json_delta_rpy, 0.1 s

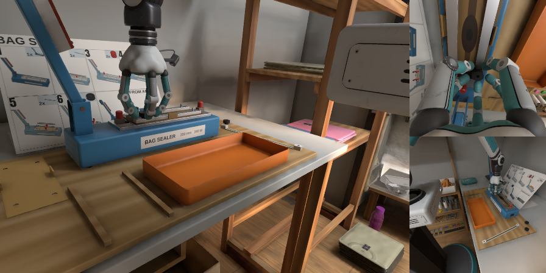R 574 232 113, 0 0 -100, -75 66 0, 34, tips 0 -25 146, 24 -8 146, 14 20 146, -16 21 146, -25 -8 146. Base. Camera 33 494 264, 72 -61 -33, -63 -78 6

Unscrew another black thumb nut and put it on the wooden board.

{"arm": {"rotation": {"roll": 0.0, "pitch": 0.0, "yaw": -11.2}, "grip": 0.23, "little": {"little_x": -0.4, "little_y": 0.3, "little_z": 1.1}}}
